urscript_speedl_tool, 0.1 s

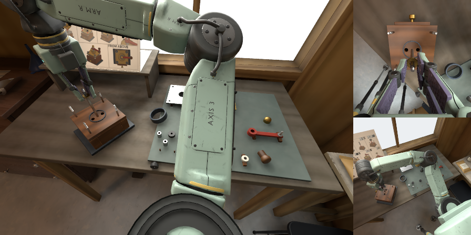R -279 300 367, 0 100 1, 68 -1 73, 19. Base. Camera 485, 0 75 67, 100 0 0

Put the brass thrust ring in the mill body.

speedl(in_tool([0.000, 0.000, 0.115, 0.00, 0.00, 0.00]), a=5)
rq_move(254)
set_base([0.000, 0.000, 0.00])
